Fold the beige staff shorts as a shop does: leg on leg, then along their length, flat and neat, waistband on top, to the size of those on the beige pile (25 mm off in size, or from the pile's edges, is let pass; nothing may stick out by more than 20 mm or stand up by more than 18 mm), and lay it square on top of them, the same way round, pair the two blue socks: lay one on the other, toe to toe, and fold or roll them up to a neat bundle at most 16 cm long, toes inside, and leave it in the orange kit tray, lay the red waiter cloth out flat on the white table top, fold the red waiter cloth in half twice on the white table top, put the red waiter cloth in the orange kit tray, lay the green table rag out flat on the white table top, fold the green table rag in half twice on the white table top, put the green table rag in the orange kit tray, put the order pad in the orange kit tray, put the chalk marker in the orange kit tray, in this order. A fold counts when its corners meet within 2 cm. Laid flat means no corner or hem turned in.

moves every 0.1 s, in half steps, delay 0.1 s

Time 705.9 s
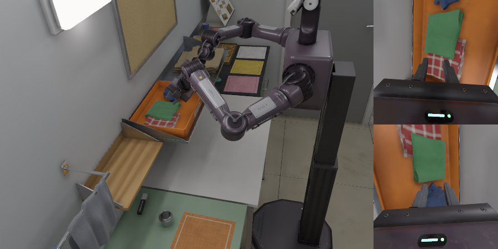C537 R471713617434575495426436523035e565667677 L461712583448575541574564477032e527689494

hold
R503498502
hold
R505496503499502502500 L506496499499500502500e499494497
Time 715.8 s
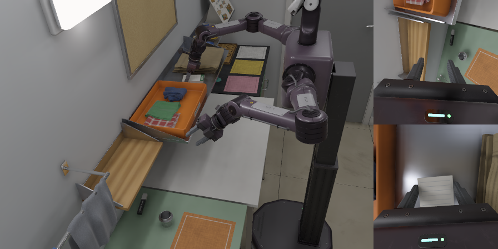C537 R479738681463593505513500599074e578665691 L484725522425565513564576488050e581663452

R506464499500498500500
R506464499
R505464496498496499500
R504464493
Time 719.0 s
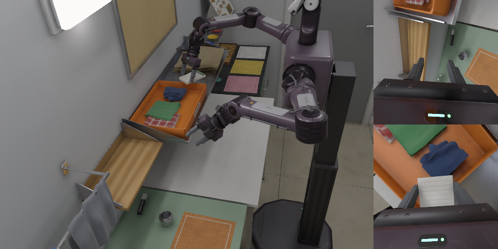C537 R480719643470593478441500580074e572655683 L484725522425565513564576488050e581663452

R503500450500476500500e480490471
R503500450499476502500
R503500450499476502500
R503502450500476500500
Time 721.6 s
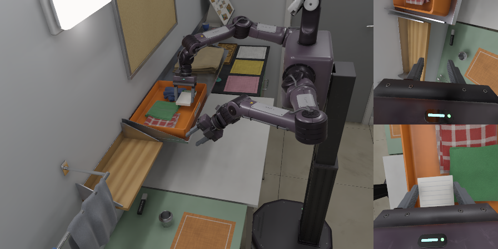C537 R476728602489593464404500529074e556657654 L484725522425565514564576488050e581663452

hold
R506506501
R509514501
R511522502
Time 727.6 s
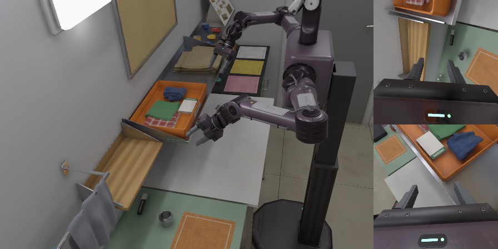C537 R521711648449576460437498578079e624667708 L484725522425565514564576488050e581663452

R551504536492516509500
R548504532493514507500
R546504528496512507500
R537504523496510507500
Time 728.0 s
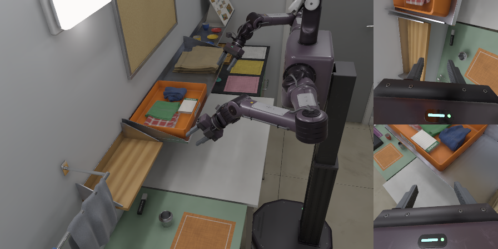C537 R532712656440571463447499585079e644671706 L484724522425565513564576488050e580663452

R529506518495508504500
R520504513498506503500
R512502507
hold
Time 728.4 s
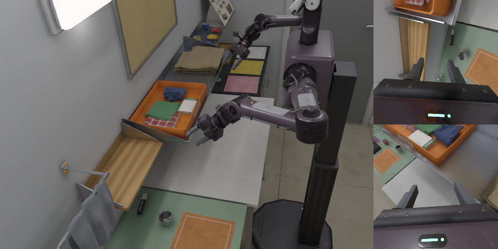C537 R538713661435567465453499588079e657673702 L484724522425565513564576488050e580663452

hold
R503498499
hold
hold
hold
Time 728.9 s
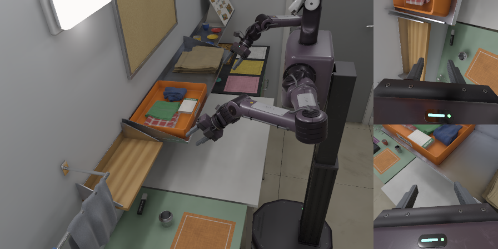C537 R539713661434567465453499588079e658673701 L484725522425565513564576488050e580663452

hold
R501500498
hold
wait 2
R503500499 L503500499
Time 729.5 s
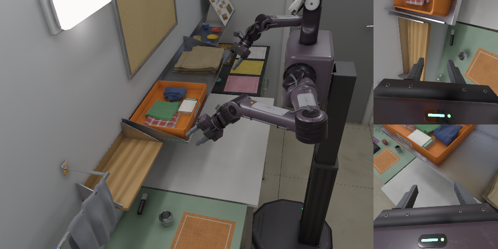C537 R538713661434567465453499588079e657673701 L484725522425565513564576488050e580663452

R503506499e497512501 L503506499e498514499
R503514499e497522501 L503514499e497522501
R503522499e497526501 L503522499e496528500
R503532499e497532501 L503532499e497534501
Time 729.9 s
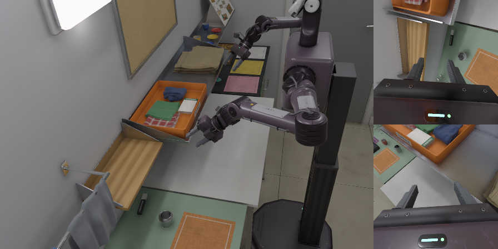C537 R539716661434567465453499588079e657675701 L484727522425565513564576488050e580665452

R501538498e497538501 L501536498e496542500
R503546499e497546501 L503544499e497548501
R503548499e497546501 L503550499e496548500
R503550499e500542500 L503552499e496544500
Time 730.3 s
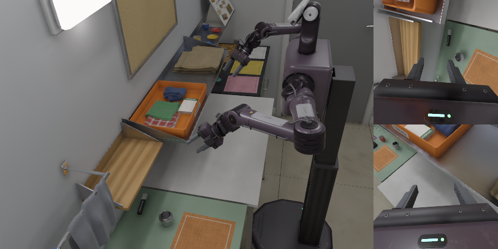C537 R538725661435567465453499588079e657684701 L484737522425565513564576488050e580674452

R503544499e499538502 L503544499e496540500
R503536499e497536501 L503536499e497538501
R503534499e497536501 L503534499e497538501
R503540499e497538501 L503540499e497540501
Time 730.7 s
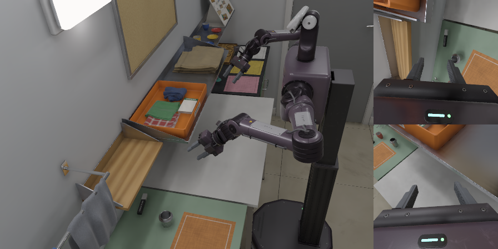C537 R538735661434567465453499588079e657693701 L484746522425565513564576488050e580683452

R502538501e497540501 L503538499e497542501
R502540501e497542501 L501538498e497544501
R503542499e497544501 L503542499e497546501
R501542498e497546501 L503544499e497548501
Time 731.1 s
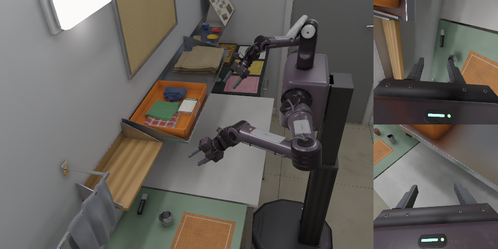C537 R539744661435567465453499588079e657702701 L484755522425565513564576488050e580691452

R503542499e497546501 L503544499e497548501
R503544499e497544501 L503544499e496546500
R503540499e497540501 L503538499e496542500
R503536499e497536501 L501534498e497538501
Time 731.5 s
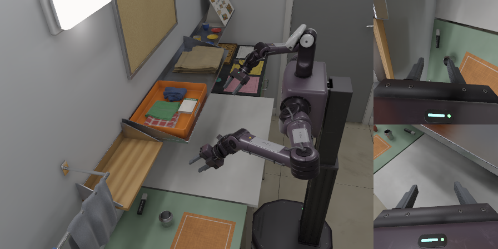C537 R539754661435567465453499588079e657712701 L484766522425565513564576488050e580702452

R503536499e497536501 L503536499e497540501
R503538499e497540501 L503540499e497542501
R501540498e497542501 L500540500e497544501
R500544500e497544501 L501542498e496546500
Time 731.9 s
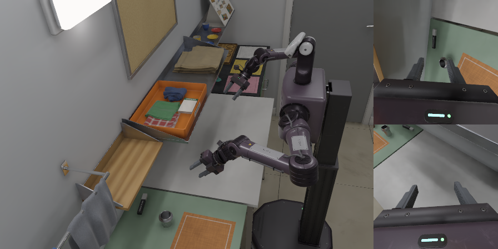C537 R539763661434567465453499588079e657720701 L484774522425565513564576488050e580710452

R503542499e497544501 L503542499e497546501
R503542499e500544500 L503544499e497546501
R503544499e499546502 L503544499e497546501
R502544501e497546501 L503544499e497546501
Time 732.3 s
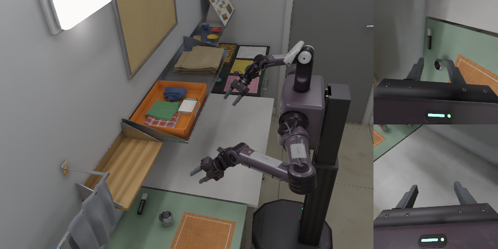C537 R539773661434567465453499588079e657730701 L484784522425565513564576488050e580720452

R502544501e497544501 L503544499e497546501
R503542499e497544501 L503542499e497546501
R503536499e497546501 L503536499e497548501
R503530499e497544501 L503528499e498546499
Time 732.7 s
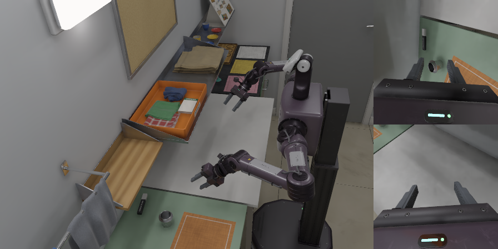C537 R539782661435567465453499588079e657740701 L484794522425565513564576488050e580730452

R501522498e497530501 L503520499e498532499
R501514498e497516501 L502514501e496518500
hold
L501502498
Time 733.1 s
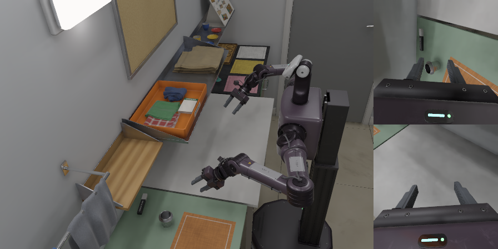C537 R538786661434567465453499588079e657747702 L484798522425565513564576488050e580737452

hold
hold
R503500499
B501500499
B501500491
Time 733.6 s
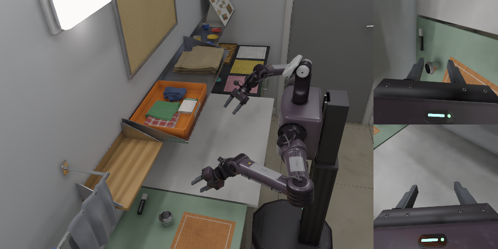C537 R538787661434567465453499588079e657747702 L484798522425565513564576488050e580737452

B500500476
B500500458
B500500446
B500500440
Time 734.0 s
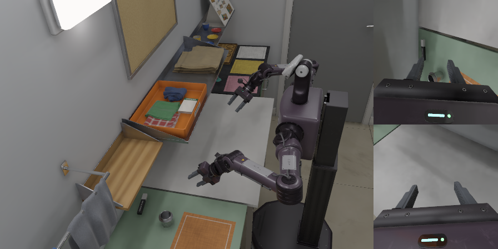C537 R547787668432567472461499592079e666747699 L479798535426565520562576482050e572737456

B500500441
B500500449
B500500463
B500500480
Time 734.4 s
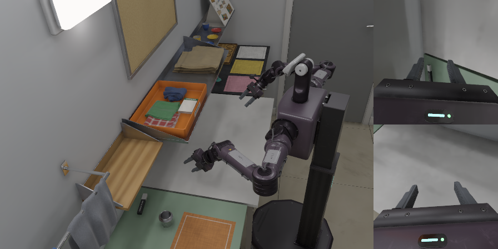C537 R564787681428567483477499597079e687747690 L475798560431565532558576472050e552737467

hold
hold
hold
hold
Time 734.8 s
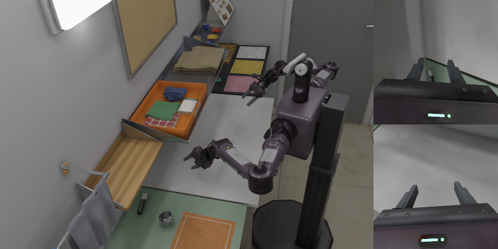C537 R566787682427567485479499598079e691747688 L475798563432565534558576471050e548737470

hold
L498504496
L491512492500498500500
L479524485498496499500
L468534480498494496497
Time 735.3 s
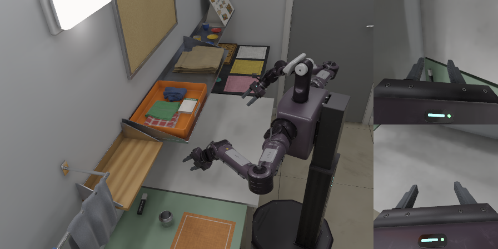C537 R566787682427567485479499598079e691747688 L473800562431565533558576471050e548737470

L459542475498494496500
L455544470497494498500
L452542468498492496500
L450538467498492496500
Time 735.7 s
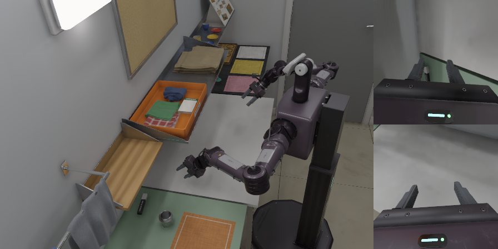C537 R566787682428567485479499598079e691747688 L463809557432568528562574473047e544739471

L448532466497492498500
L448528466496492495500
L447526467494488494497
L446522466493484493500
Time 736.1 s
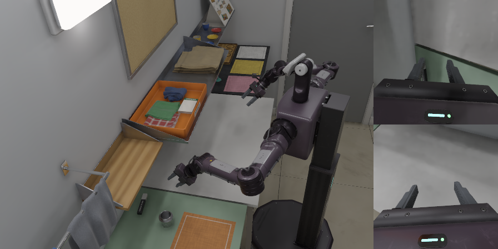C537 R566787682427567485479499598079e691747688 L451817549433571522566571475047e540743474

L445522464492482490500
L443520462492482490500
L440516463493484493500
L442512464493484493500
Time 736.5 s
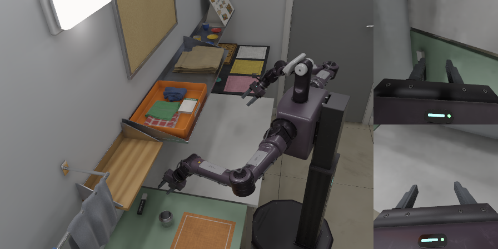C537 R566787682428567485479499598079e691747688 L438822542436576509574564480044e533749479

L447510465493484493500
L453506469493486493497
L468502480496490495500
L483500489498494499500
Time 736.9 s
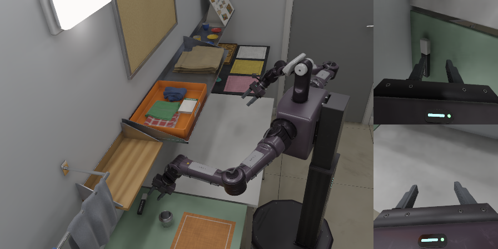C537 R565787682428567485479499598079e691747688 L427825535440580498579559485044e526755486

L494498494
L499496497
L503496499500500500500
hold
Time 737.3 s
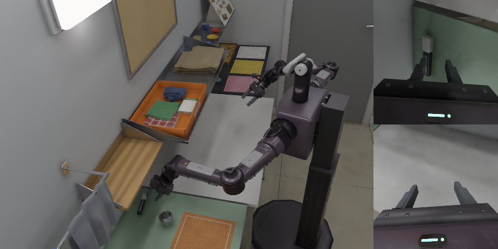C537 R566787681427567485479499598079e691747688 L425825534440580497580559486041e524756488

hold
hold
L500498500
Le500514504
Le502524504
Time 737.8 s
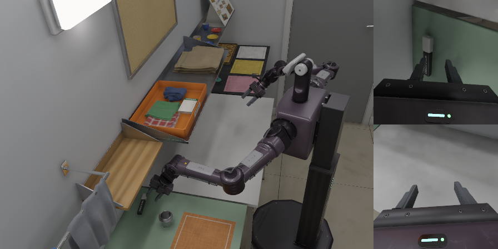C537 R566787682427567485479499598079e691747688 L425824534440580497580559486041e524756488

Le502526504
Le502526504
Le504530505
Le505534508
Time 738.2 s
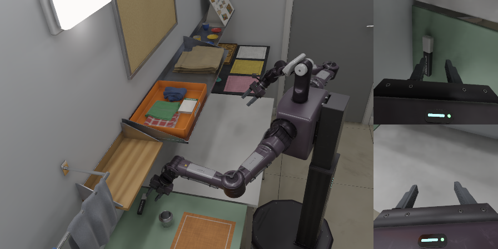C537 R566787682428567485479499598079e691747688 L425825534440580497580559486041e525761488

Le506538509
Le508542510
Le506540513
Le508546517
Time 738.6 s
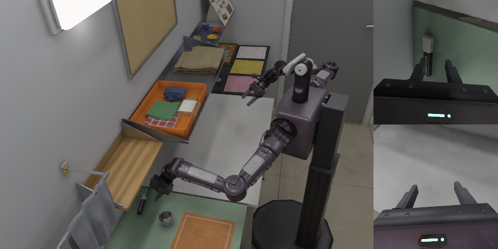C537 R566787682427567485479499598079e691747688 L425825534440580497580559486041e527768489

L502498501e509550520
Le510550522
Le511554528
Le513554532
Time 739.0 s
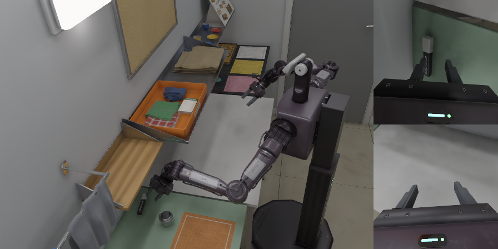C537 R566787682428567485479499598079e691747688 L425825534440580497580559486041e529778493

Le513552536
Le512550538
Le512548541
Le512540538
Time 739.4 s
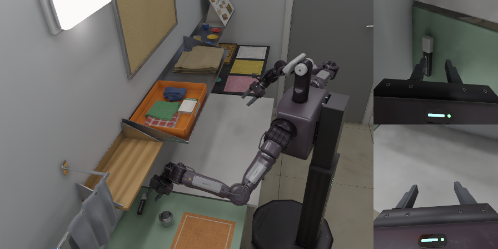C537 R566787682428567485479499598079e691747688 L425825534440580497580559486041e532790500

hold
hold
hold
hold
L499498497498500499500
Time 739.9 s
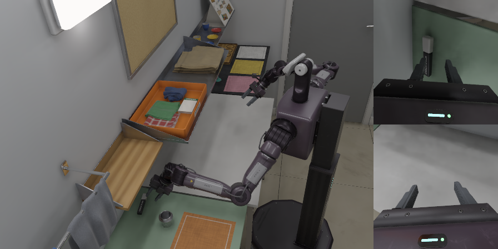C537 R566787682427567485479499598079e691747688 L425825534440580497580559486041e534795504

L497498498498500496500
L489498498498500492500
L485498498498500487500
L482498496500500486500
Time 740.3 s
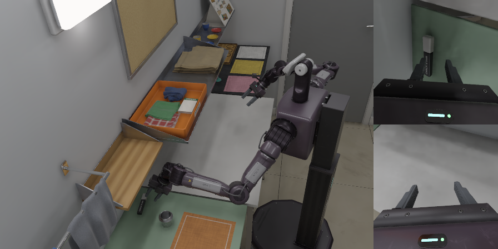C537 R566787682427567485479499598079e691747688 L423825533443582496582556485041e531794507

L480500497498500485500
L483500497496498483500
L483498497496498483500
L486500496496500483500
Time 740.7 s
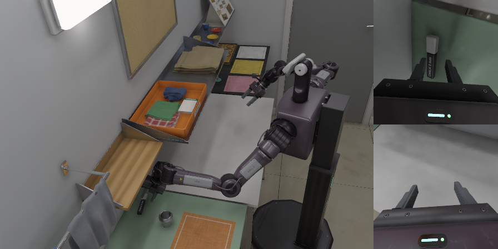C537 R566787682428567485479499598079e691747688 L419825533453588494588545485041e523788514

L486500496497500482500
L488500497499500483500
L489500495498500485500
L491504495496500483500
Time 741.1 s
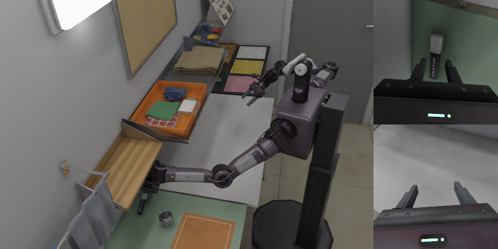C537 R566787682428567485479499598079e691747688 L415826532466594492593533484041e515779521

L493508496497498486500
L496514495497498489500
L498520496498500492500
L499518497499500494500
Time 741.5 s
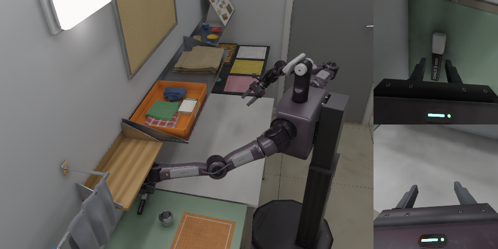C537 R566787682427567485479499598079e691747688 L413828531477597490596521484041e510769526

L501512498499500497500
hold
hold
L504498498500500500497
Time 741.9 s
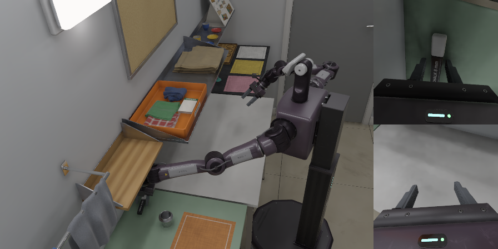C537 R566787682427567485479499598079e691747688 L412831531480597489597518484041e509766528

hold
L503498499
hold
L503498499499500502497
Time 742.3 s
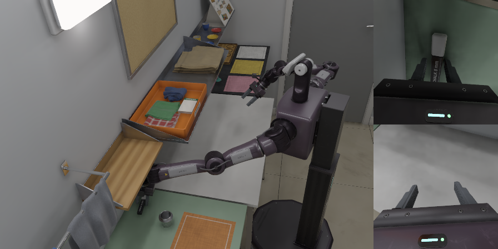C537 R566787682427567485479499598079e691747688 L412831531480597489597518484038e509766528

hold
L504498500500500500497
L504498500
hold
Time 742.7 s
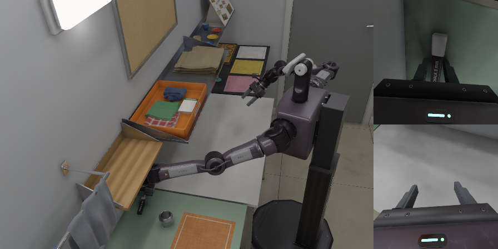C537 R566787682428567485479499598079e691747688 L412832531480597489597518484032e509767528

L504498500500500500497
hold
L504498500500500500497
hold
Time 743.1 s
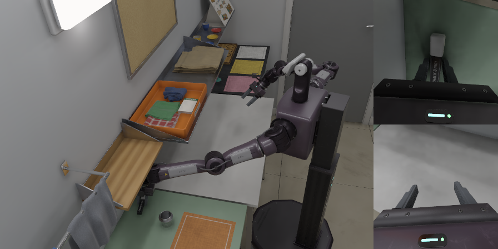C537 R566787682428567485479499598079e691747688 L412832531480597489597518484026e509766528

L503498499500500500497
hold
L504498500502500501497
L504498500502500501497
